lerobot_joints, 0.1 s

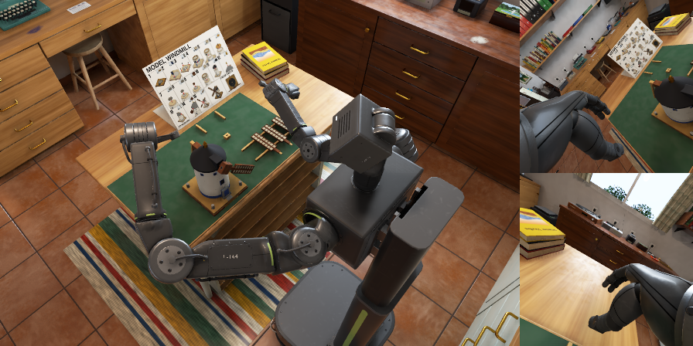R joints 51 -6 24 61 114 81 -103, 643 -399 123, 21 -20 -96, -8 -98 18, 50, tips 13 8 105, 20 71 105, 5 71 106, -8 34 55, -18 33 50. L joints 114 59 -87 91 92 -79 19, 561 291 413, -1 0 -100, -97 26 0, 50, tips 12 -8 104, 20 -71 105, 5 -71 105, -8 -33 55, -18 -33 50. Torso joints 682. Base. Camera -155 554 1226, 44 -42 -80, -72 -69 -3
{"right_j1.pos": 50.6, "right_j2.pos": -6.2, "right_j3.pos": 24.4, "right_j4.pos": 60.5, "right_j5.pos": 113.9, "right_j6.pos": 81.2, "right_j7.pos": -103.4, "right_grip.pos": 62, "right_thumb_x.pos": 12.8, "right_thumb_y.pos": 8.1, "right_thumb_z.pos": 104.8, "right_index_x.pos": 20.2, "right_index_y.pos": 70.9, "right_index_z.pos": 105.4, "right_middle_x.pos": 5.0, "right_middle_y.pos": 71.1, "right_middle_z.pos": 105.5, "right_ring_x.pos": -8.5, "right_ring_y.pos": 34.2, "right_ring_z.pos": 55.0, "right_little_x.pos": -17.7, "right_little_y.pos": 33.1, "right_little_z.pos": 49.8, "left_j1.pos": 114.3, "left_j2.pos": 59.1, "left_j3.pos": -86.8, "left_j4.pos": 91.3, "left_j5.pos": 91.7, "left_j6.pos": -78.5, "left_j7.pos": 19.0, "left_grip.pos": 62, "left_thumb_x.pos": 12.5, "left_thumb_y.pos": -8.1, "left_thumb_z.pos": 104.1, "left_index_x.pos": 19.8, "left_index_y.pos": -70.6, "left_index_z.pos": 105.3, "left_middle_x.pos": 4.8, "left_middle_y.pos": -71.1, "left_middle_z.pos": 105.3, "left_ring_x.pos": -8.2, "left_ring_y.pos": -33.5, "left_ring_z.pos": 55.4, "left_little_x.pos": -18.0, "left_little_y.pos": -33.0, "left_little_z.pos": 49.7, "t1.pos": 682.4, "forward.pos": 0.0, "left.pos": 0.0, "turn_left.pos": 0.0}

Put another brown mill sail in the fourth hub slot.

{"right_j1.pos": 52.2, "right_j2.pos": -10.8, "right_j3.pos": 32.3, "right_j4.pos": 57.2, "right_j5.pos": 110.1, "right_j6.pos": 81.5, "right_j7.pos": -107.5, "right_grip.pos": 63, "right_thumb_x.pos": 12.7, "right_thumb_y.pos": 8.2, "right_thumb_z.pos": 104.8, "right_index_x.pos": 19.6, "right_index_y.pos": 71.6, "right_index_z.pos": 105.6, "right_middle_x.pos": 5.0, "right_middle_y.pos": 71.0, "right_middle_z.pos": 105.5, "right_ring_x.pos": -8.5, "right_ring_y.pos": 34.2, "right_ring_z.pos": 55.1, "right_little_x.pos": -18.2, "right_little_y.pos": 33.1, "right_little_z.pos": 49.8, "left_j1.pos": 114.2, "left_j2.pos": 59.1, "left_j3.pos": -86.8, "left_j4.pos": 91.3, "left_j5.pos": 91.7, "left_j6.pos": -78.5, "left_j7.pos": 19.1, "left_grip.pos": 62, "left_thumb_x.pos": 12.6, "left_thumb_y.pos": -7.9, "left_thumb_z.pos": 104.1, "left_index_x.pos": 19.8, "left_index_y.pos": -70.4, "left_index_z.pos": 105.3, "left_middle_x.pos": 4.8, "left_middle_y.pos": -71.2, "left_middle_z.pos": 105.4, "left_ring_x.pos": -8.2, "left_ring_y.pos": -33.4, "left_ring_z.pos": 55.4, "left_little_x.pos": -17.8, "left_little_y.pos": -33.1, "left_little_z.pos": 49.4, "t1.pos": 682.7, "forward.pos": -0.1, "left.pos": 0.1, "turn_left.pos": 0.0}
